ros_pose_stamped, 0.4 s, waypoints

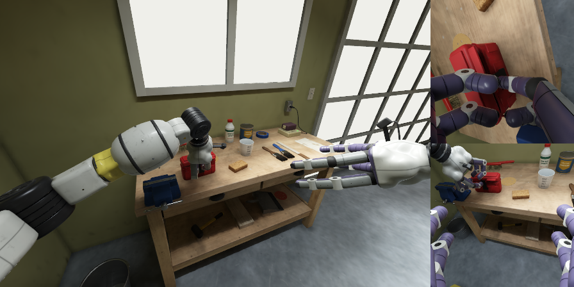R 550 -448 284, 76 46 -46, 47 -88 -11, 202, tips 29 -117 235, 29 116 235, -29 116 235, -29 -116 235. L 878 -97 116, 50 -11 -86, -84 17 -51, 0, tips 0 0 234, 29 -18 173, -29 -18 173, -29 18 173. Camera 161 -18 591, 88 -18 -44, -20 -98 0
right_pose: {position: {x: 0.5504, y: -0.4482, z: 0.2836}, orientation: {x: -0.837, y: -0.180, z: -0.489, w: 0.170}}
right_gripper: {position: 0.2017}
right_thumb: {thumb_x: 0.0295, thumb_y: -0.1166, thumb_z: 0.2346}
right_index: {index_x: 0.0295, index_y: 0.1164, index_z: 0.2347}
right_middle: {middle_x: -0.0295, middle_y: 0.1164, middle_z: 0.2347}
right_ring: {ring_x: -0.0295, ring_y: -0.1164, ring_z: 0.2347}
left_pose: {position: {x: 0.8775, y: -0.0971, z: 0.1158}, orientation: {x: -0.611, y: 0.746, z: -0.209, w: 0.163}}
left_gripper: {position: 0.0000}
left_thumb: {thumb_x: 0.0004, thumb_y: 0.0001, thumb_z: 0.2344}
left_index: {index_x: 0.0295, index_y: -0.0180, index_z: 0.1732}
left_middle: {middle_x: -0.0295, middle_y: -0.0182, middle_z: 0.1732}
left_ring: {ring_x: -0.0295, ring_y: 0.0182, ring_z: 0.1733}

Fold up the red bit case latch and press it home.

right_pose: {position: {x: 0.5501, y: -0.4482, z: 0.2840}, orientation: {x: -0.837, y: -0.179, z: -0.489, w: 0.169}}
left_pose: {position: {x: 0.7863, y: -0.0671, z: 0.1759}, orientation: {x: -0.614, y: 0.751, z: -0.192, w: 0.151}}
left_thumb: {thumb_x: 0.0005, thumb_y: -0.0002, thumb_z: 0.2343}
left_index: {index_x: 0.0295, index_y: -0.0187, index_z: 0.1738}
left_middle: {middle_x: -0.0295, middle_y: -0.0183, middle_z: 0.1731}
left_ring: {ring_x: -0.0295, ring_y: 0.0182, ring_z: 0.1737}
